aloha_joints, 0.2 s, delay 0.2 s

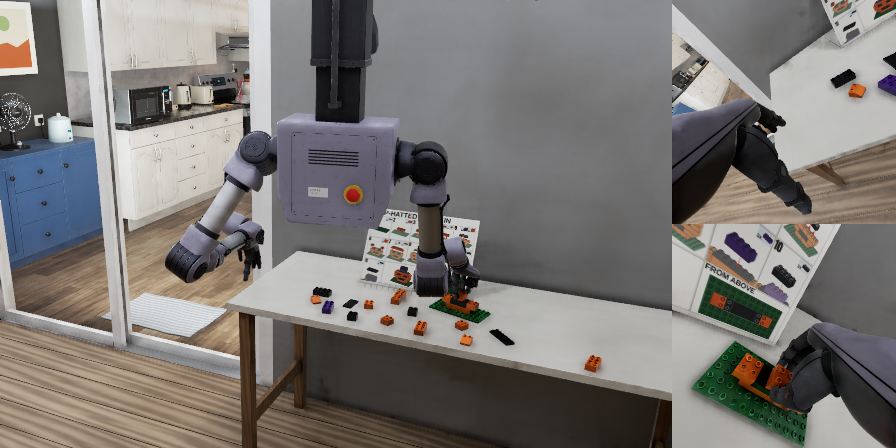R joints 4 5 86 -15 -58 35, 500 -354 65, 0 1 -100, 87 -50 -1, 25, tips 15 25 124, 22 66 125, 5 66 125, -12 42 56, -28 40 51. L joints -31 28 129 12 -59 21, 331 349 147, 0 0 -100, -100 0 0, 96, tips 15 12 123, 26 -105 124, 5 -106 125, -16 -106 122, -40 -102 103. Torso joints 528. Base. Camera -1531 -265 929, 94 17 -30, 18 -98 2
[-0.547, 0.496, 2.248, 0.206, -1.023, 0.358, 1.00, 0.015, 0.012, 0.123, 0.026, -0.105, 0.124, 0.005, -0.106, 0.125, -0.016, -0.106, 0.122, -0.040, -0.102, 0.103, 0.067, 0.089, 1.499, -0.255, -1.018, 0.619, 0.26, 0.015, 0.025, 0.124, 0.022, 0.066, 0.125, 0.005, 0.066, 0.125, -0.012, 0.042, 0.056, -0.028, 0.040, 0.051, 0.528, 0.000, 0.000, 0.000]

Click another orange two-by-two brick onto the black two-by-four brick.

[-0.552, 0.503, 2.251, 0.206, -1.021, 0.365, 1.00, 0.015, 0.012, 0.123, 0.026, -0.105, 0.124, 0.005, -0.106, 0.125, -0.016, -0.106, 0.122, -0.040, -0.102, 0.103, 0.064, 0.085, 1.479, -0.258, -1.009, 0.622, 0.11, 0.019, 0.053, 0.115, 0.021, 0.052, 0.121, 0.005, 0.054, 0.121, -0.012, 0.043, 0.056, -0.027, 0.040, 0.051, 0.528, 0.000, 0.000, 0.000]
